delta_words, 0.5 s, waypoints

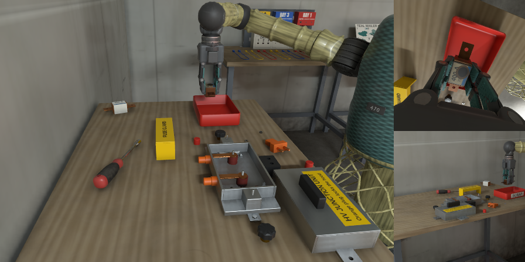R 50 298 962, 1 100 -1, 99 -1 13, 35. Base. Camera 409, 1 44 90, 100 -2 0

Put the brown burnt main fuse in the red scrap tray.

R left 1 down 6 away 10 tipaway 0 close 11 B500500500
